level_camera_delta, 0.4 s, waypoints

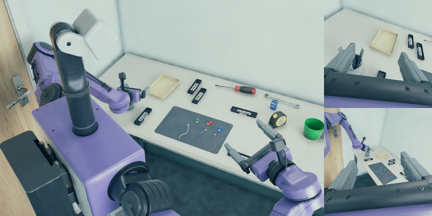R 196 674 665, -44 7 90, 82 -38 43, 94. L -144 963 1267, 28 37 89, 96 -3 -29, 94. Base. Camera 1104, -2 65 76, 100 3 0

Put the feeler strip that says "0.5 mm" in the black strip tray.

R500500500 L454530493496481504500 B500500500
